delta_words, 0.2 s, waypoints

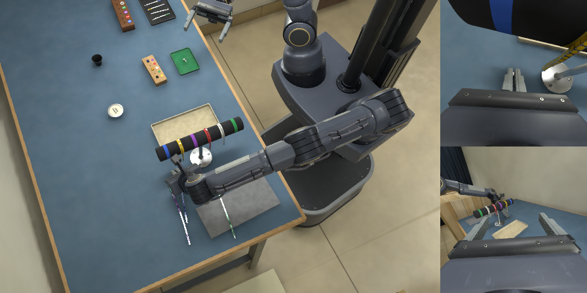R -27 1170 1026, -36 7 -93, -93 -4 35, 110. L -114 1387 626, -38 74 56, 83 0 56, 4. Camera 1402, 2 89 46, 100 -2 0

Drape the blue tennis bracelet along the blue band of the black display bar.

R near 1 tipaway 0 L right 5 up 12 near 11 tipaway 0 open 3
